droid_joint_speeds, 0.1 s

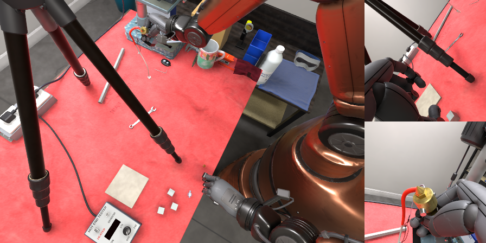R joints 97 18 -4 111 -10 -33 44, -28 -763 1019, 28 -52 -80, -51 -79 34, 0, tips 12 46 100, 17 31 100, 4 27 97, -8 37 47. L joints -42 66 14 95 -99 -13 49, 263 -357 939, -3 -24 -97, 16 96 -24, 18, tips 14 -18 90, 14 -61 92, 5 -36 62, -9 -34 55. Torso joints 141. Camera 358 -435 1466, -38 -15 -91, -49 87 6

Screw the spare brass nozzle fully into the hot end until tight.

[0.01, -0.04, 0.00, 0.03, -0.02, 0.00, 0.02, 1.00, 0.000, 0.000, 0.000, 0.000, 0.000, 0.000, 0.000, 0.000, 0.000, 0.000, 0.000, 0.000, 0.01, 0.00, 0.01, 0.01, 0.01, 0.00, -0.01, 0.77, 0.000, 0.000, 0.000, 0.000, 0.000, 0.000, 0.000, 0.000, 0.000, 0.000, 0.000, 0.000, 0.000]
